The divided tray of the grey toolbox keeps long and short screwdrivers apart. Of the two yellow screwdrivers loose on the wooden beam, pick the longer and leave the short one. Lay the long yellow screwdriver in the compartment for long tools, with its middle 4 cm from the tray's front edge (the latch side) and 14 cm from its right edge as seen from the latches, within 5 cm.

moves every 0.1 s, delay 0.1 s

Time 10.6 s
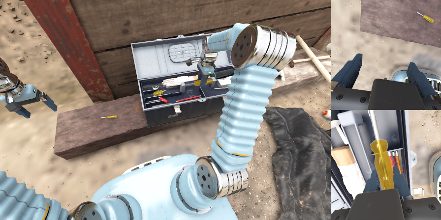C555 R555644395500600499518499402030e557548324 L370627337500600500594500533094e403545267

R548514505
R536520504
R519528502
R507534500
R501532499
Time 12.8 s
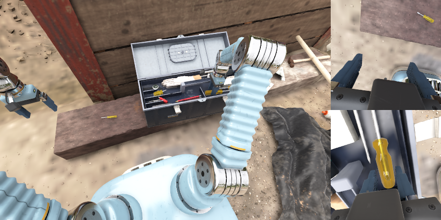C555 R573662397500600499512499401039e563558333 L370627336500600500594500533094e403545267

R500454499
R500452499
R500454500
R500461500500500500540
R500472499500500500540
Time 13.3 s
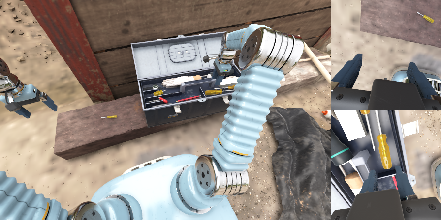C555 R573640397500600499512499401039e563550325 L370627337500600500594500533094e403545267

R500482499500501500540
R500492499500500500534
R500497500500500500500
hold
hold
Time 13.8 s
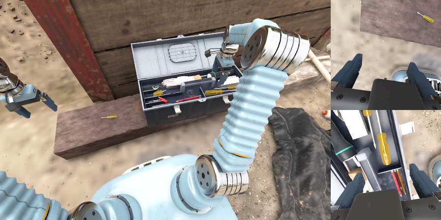C555 R573634397500600499512499401094e563548323 L370627337500600500594500533094e403545267

hold
hold
hold
hold
hold
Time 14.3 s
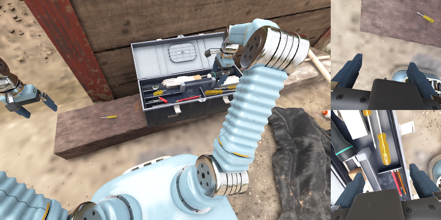C555 R573634397500600499512499401094e563548323 L370627337500600500594500533094e403545267

hold
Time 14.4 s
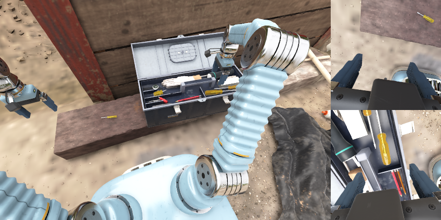C555 R573634397500600499512499401094e563548323 L370627337500600500594500533094e403545267

hold
hold
hold
hold
hold
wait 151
done
